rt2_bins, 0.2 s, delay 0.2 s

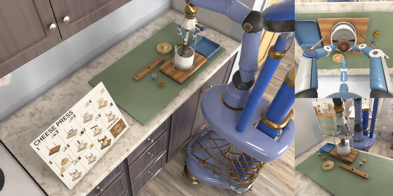R 436 3 233, 1 1 -100, 51 86 1, 51, tips 0 -34 146, 29 17 146, -29 17 146. Base. Camera -229 1039 1231, 43 -45 -78, -74 -68 -1

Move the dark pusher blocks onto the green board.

0 128 128 125 128 128 128 163 128 128 128 128 128 128 128 128 128 128 128 128
